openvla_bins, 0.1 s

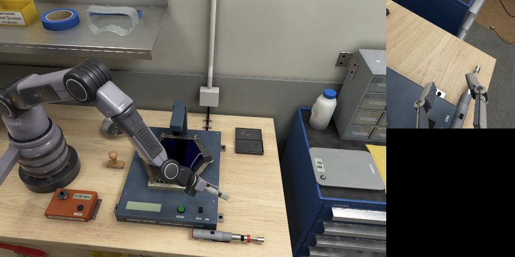R 75 186 873, 73 41 54, 49 24 -84, 45. Camera 887, 0 -73 -69

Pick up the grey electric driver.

131 138 126 145 146 143 124
